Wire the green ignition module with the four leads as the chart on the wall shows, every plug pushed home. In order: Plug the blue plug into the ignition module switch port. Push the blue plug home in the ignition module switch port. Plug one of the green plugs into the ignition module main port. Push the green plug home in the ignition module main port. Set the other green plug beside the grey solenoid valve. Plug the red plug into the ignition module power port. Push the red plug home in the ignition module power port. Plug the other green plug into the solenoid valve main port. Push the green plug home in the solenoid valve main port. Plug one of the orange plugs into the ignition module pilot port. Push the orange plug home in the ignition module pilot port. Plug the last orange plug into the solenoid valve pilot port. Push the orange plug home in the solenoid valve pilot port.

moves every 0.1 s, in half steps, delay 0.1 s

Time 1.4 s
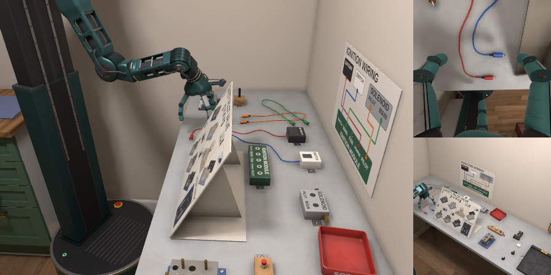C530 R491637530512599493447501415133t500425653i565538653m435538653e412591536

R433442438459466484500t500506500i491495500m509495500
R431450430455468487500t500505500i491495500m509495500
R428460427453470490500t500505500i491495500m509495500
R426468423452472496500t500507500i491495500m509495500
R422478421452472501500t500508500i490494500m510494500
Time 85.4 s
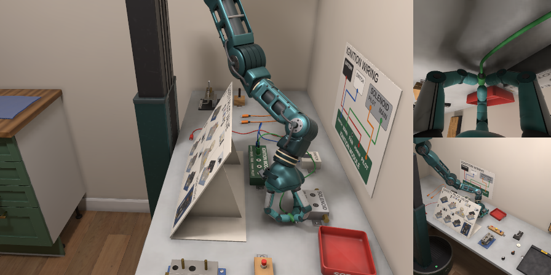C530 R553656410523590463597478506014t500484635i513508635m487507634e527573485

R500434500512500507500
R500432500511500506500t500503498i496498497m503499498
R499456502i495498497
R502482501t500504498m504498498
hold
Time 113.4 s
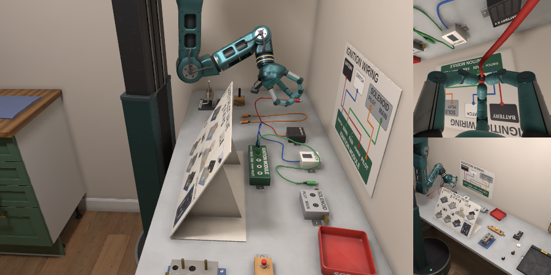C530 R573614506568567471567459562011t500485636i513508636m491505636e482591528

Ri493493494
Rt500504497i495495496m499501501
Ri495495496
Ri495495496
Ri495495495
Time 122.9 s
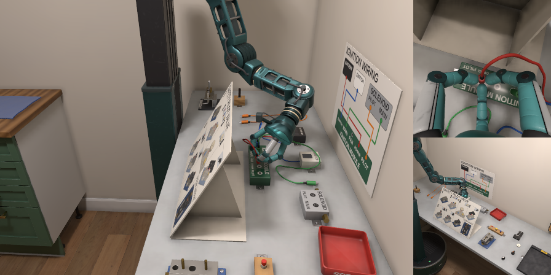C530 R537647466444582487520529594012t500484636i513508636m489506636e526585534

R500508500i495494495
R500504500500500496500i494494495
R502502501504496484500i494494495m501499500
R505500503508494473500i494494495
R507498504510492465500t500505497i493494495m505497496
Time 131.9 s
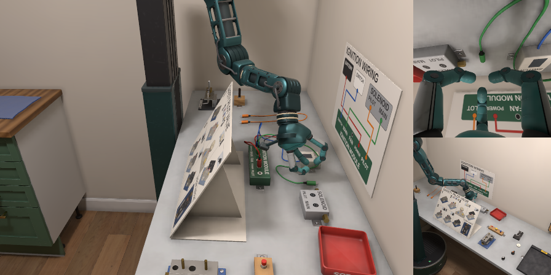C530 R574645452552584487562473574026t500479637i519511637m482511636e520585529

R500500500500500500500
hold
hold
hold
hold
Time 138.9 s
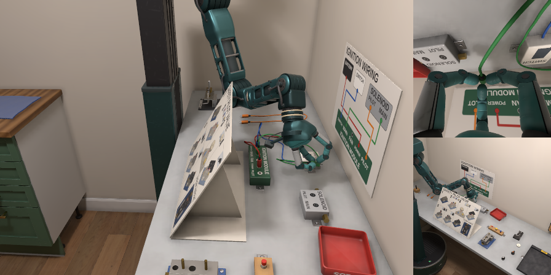C530 R577640450552584486560475576012t500485636i514508636m489507636e524613523

R522446451471474528500i495495495
R512450445472472535500i494494495
R498460442473472540500t500504497i494494494m501500500
R481482444475474546500t500505497i493493494
R463506448479478550500i493493494m502499500
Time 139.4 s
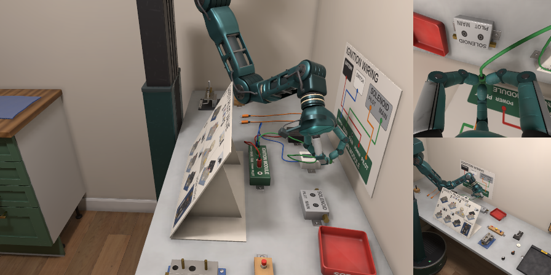C530 R579629436531592476542509590012t500485636i514508636m489507636e533606515

R456526455486480551500i493493494
R459538466492478553500i493493494
R471538475496476553500i493493494m501499499
R489526483498474554500i493493494
R506514485497472551500i494493494
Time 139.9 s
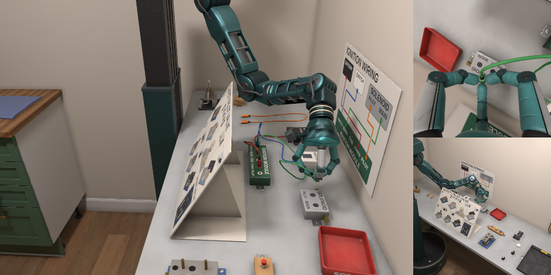C530 R569636426492595471513530594012t500485636i514508636m489506636e536603511

R520506488499472547500i493493494
R524506490499472543500i493493493
R525508491499476538500i493493494m500500501
R520516493500480530500t500503498i496495496m499501501
R510524494499486518500i496495496
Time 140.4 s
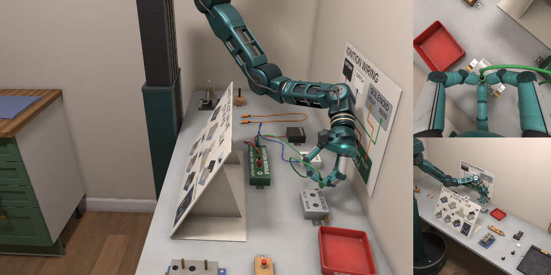C530 R573638423463586465478529593012t500485636i513508636m490506636e545596509

R502526496i495495496
R499514497499498502500i495495496
Ri495495495
Ri495495495
Ri495495495
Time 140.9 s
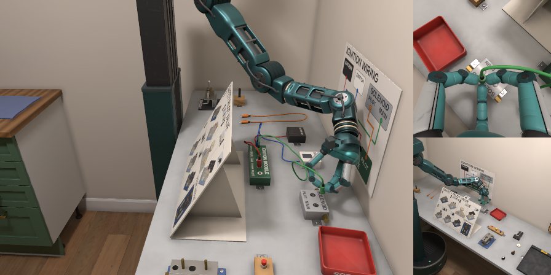C530 R573642422460583463472528592012t500485636i513508636m489507636e547594508

Ri495495495
Ri495495496
Ri495495496
Ri495495496
Ri495495495
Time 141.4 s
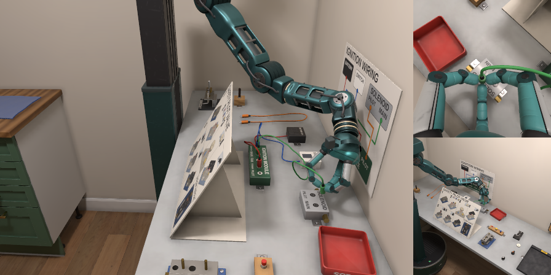C530 R573642422460584463472528592012t500485636i513508636m489507636e547594508

Ri495495495
Ri495495496
Ri495495496
R496502498i495494495
R489506492t500504497i495494495
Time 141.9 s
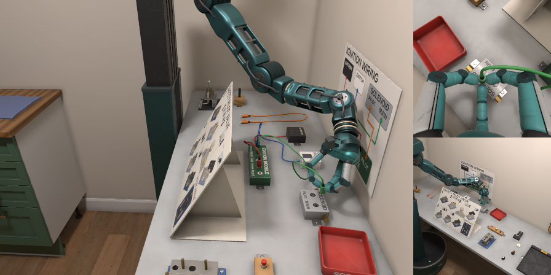C530 R573642422460584463472528592012t500485636i513508636m489507636e547594508

R480512487i495494495
R477514483i495494495
R478516486t500504499i494497497m504497497
R489520492
R496524498
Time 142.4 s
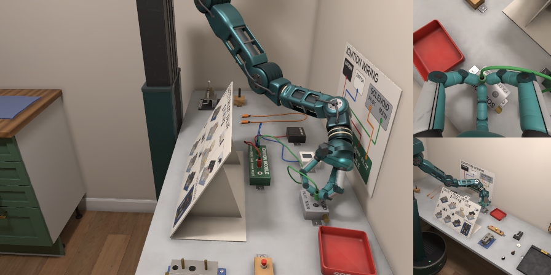C530 R569645419460584463473528592011t500485636i513508636m490506635e545594507

R502520501
R502514501
hold
R500504500505502496500
R502502501511508488500t500505497i493496495
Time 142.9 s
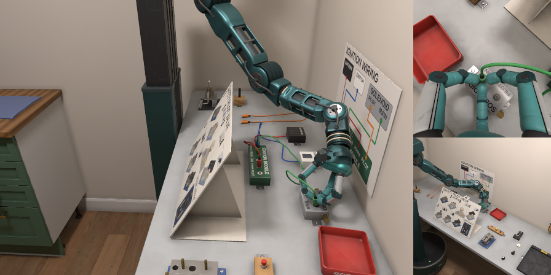C530 R569649419460584463473528592010t500485637i514508637m492504633e545593506

R504500502518514480500t500505496i492495494m502499499
R505500503520518477500t500506496
R507500504518518476500
R507500504518518476500t500507496i491495494m502499499
R504500505518518476500m502499499
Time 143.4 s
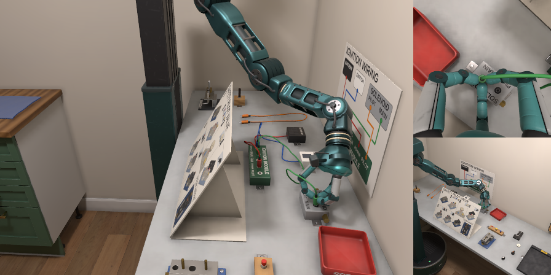C530 R570649420472594480489518598008t500486636i514508637m494503632e545589501

R505500503517518473500
R505500503515518472500
R504500502515518472500
R502502501512514477500
R502506501508508486500
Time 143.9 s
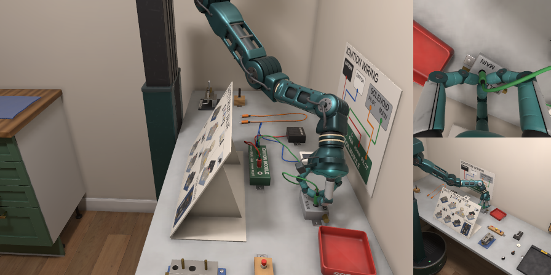C530 R571648421493600497508504600008t500485637i514508637m494503633e541586496

R504508502
R504510502
R504510502
R502510501
hold
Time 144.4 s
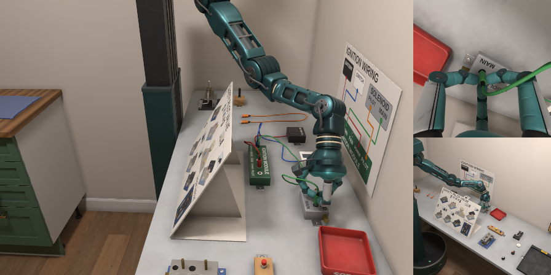C530 R571649421497600499510502599008t500486636i514508637m494504633e540585495

hold
hold
R502510501t500508495i488493492m504498497
R502512501t500512492i483490487m509495493
R502514501t500514491i481489486m510494492
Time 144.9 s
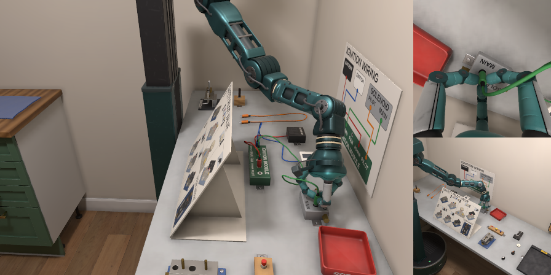C530 R571649421497600499510502599008t500486636i514508637m494504632e540585495

R502516501
hold
hold
hold
hold
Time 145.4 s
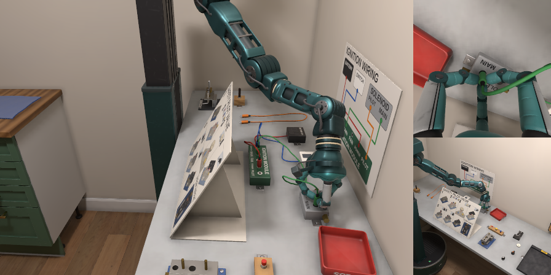C530 R571649421497600498510502599008t500486637i514508637m494503632e540585495

R503512504
hold
hold
R501508503t500513491i482490487m509495493
R500504500t500506495i489494493m502499499
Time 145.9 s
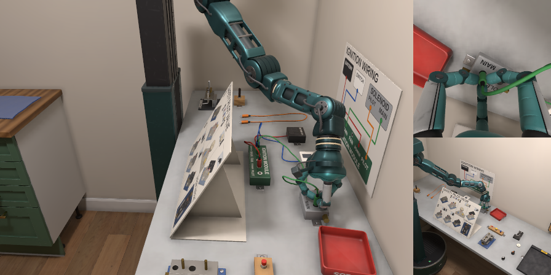C530 R571650421497600498510502599008t500486637i514508637m494503632e540585495

R500502500t500499499i498499498m494504503
R498502499t500497499i501501499m491505504
R496500498t500497500m490506505
R495498497t500497500m494503502
R492496498t500499500
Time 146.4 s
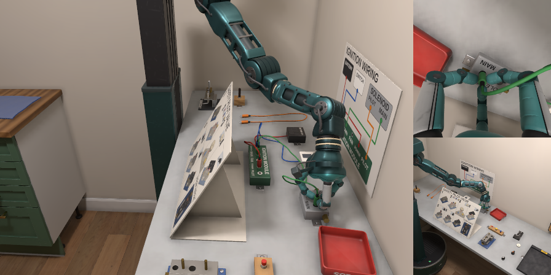C530 R571650421497600499510501600018t500483636i515509636m486508636e540585495

R492494498
hold
Rm501500500
hold
hold
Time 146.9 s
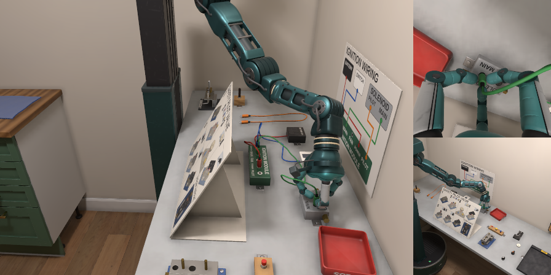C530 R570649420497600499510501600019t500482636i515509636m485509636e539586495

R498498499t500505500i496498500m504498500
R496498498
Rt500504500i496498500m504498500
Rt500499500i501500500m504497500
Rm504497500
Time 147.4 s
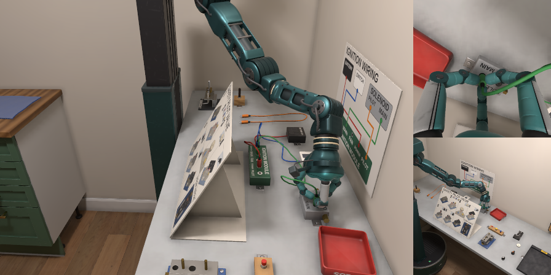C530 R569649420497600499510501600011t500486636i513507637m488507637e539586495

R502502501t500506496i491495494m508496494
R502504501t500512493i484491488m513492488
R502506501
R500508500t500511492i484491487m514492487
R500514500t500513491i482490485m516491485
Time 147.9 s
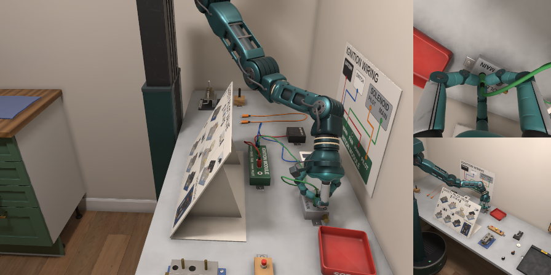C530 R570649420497600499510502600009t500487635i512507636m490506636e539586495

R500518500t500514490i480488484m518490483
R500522500t500516489i478487482m520489481
R500524500
R500524500
hold
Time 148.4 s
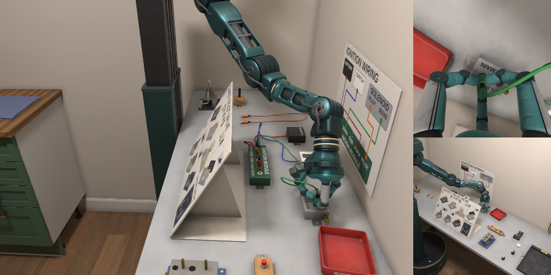C530 R570650420498600498510502600009t500487635i512507636m490506636e540585494

hold
R500510500
R500506500
R500502500
R500500500
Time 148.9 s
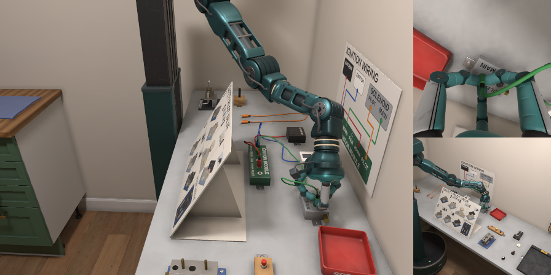C530 R570650420497600499510502600009t500487635i512507636m490506636e540585494

R500498500
hold
Rt500513491i481489485m517490485
Rt500512492i483490487m515491487
R500500500
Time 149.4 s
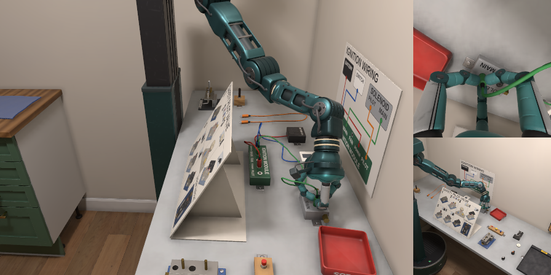C530 R570650420497600499510501600008t500487636i512507636m490506636e539585495

R500502500t500507495i488493491m510494491
R500504500t500498499i498499497m499500497
Rt500492501i505503500m492505500
R500502500t500491501i507504500m491505500
R502492501t500493501i507504501m492505501
